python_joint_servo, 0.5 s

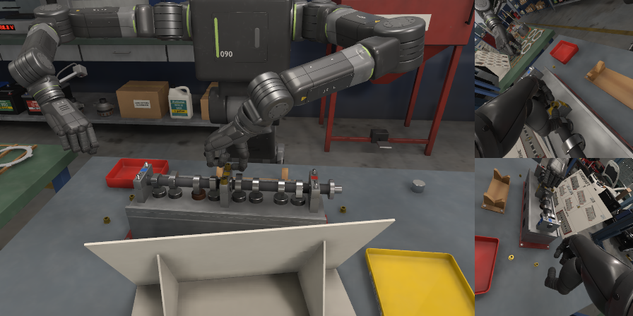R joints 103 80 -112 104 117 -52 -48, 410 -343 183, 0 0 -100, 49 87 0, 12, tips 18 28 106, 18 66 108, 7 44 74, -10 40 66, -22 39 60. L joints 91 28 -102 92 119 -52 -54, 421 6 161, 0 0 -100, 25 97 0, 9, tips 17 -30 106, 18 -64 107, 7 -44 74, -10 -40 66, -22 -39 60. Torso joints 343. Base. Camera 1079 128 582, -86 -13 -50, -13 99 -2
right.servo_j([1.792, 1.388, -1.952, 1.811, 2.038, -0.906, -0.842])
right.gripper.move(0.012)
right.move_thumb(0.018, 0.028, 0.106)
right.move_index(0.018, 0.066, 0.108)
right.move_middle(0.007, 0.044, 0.074)
right.move_ring(-0.010, 0.040, 0.066)
right.move_little(-0.022, 0.039, 0.060)
left.servo_j([1.587, 0.492, -1.788, 1.604, 2.085, -0.908, -0.936])
left.gripper.move(0.009)
left.move_thumb(0.017, -0.030, 0.106)
left.move_index(0.018, -0.064, 0.107)
left.move_middle(0.007, -0.044, 0.074)
left.move_ring(-0.010, -0.040, 0.066)
left.move_little(-0.022, -0.039, 0.060)
torso.move(0.343)
base.move(0.000, 0.000, 0.000)

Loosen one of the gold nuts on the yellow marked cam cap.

right.servo_j([1.796, 1.390, -1.950, 1.816, 2.036, -0.911, -0.837])
right.move_ring(-0.010, 0.040, 0.065)
right.move_little(-0.021, 0.039, 0.059)
left.servo_j([1.528, 0.140, -1.707, 1.124, 2.179, -1.680, -1.980])
left.gripper.move(0.010)
left.move_middle(0.007, -0.044, 0.073)
left.move_little(-0.021, -0.039, 0.059)
torso.move(0.342)
